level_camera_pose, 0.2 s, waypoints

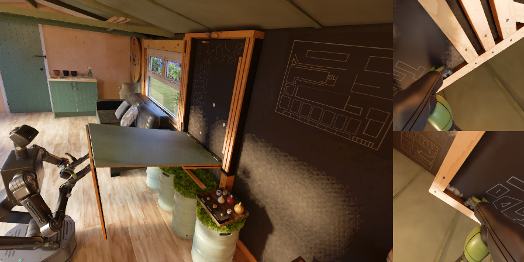R -763 852 1240, -1 -100 -4, 84 -3 54, 96, tips 15 -36 106, 21 130 107, 2 133 107, -13 131 104, -30 124 85. L -878 848 1444, -2 -100 3, -89 0 -45, 96, tips 15 36 106, 21 -131 106, 3 -134 105, -12 -131 104, -31 -125 83. Base. Camera 1761, 4 37 93, 99 -11 0
R309713560499400496584497554096t500500500i500500500m500500500r500500500l500500500 L280712611498400503411500455096t500500500i500500500m500500500r500500500l500500500 B500500500

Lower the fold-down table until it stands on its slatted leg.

R309713557488402485586482549096t501500500m512482510 L277710611482402499414517452096t500500501i500500501m507527514l500501501
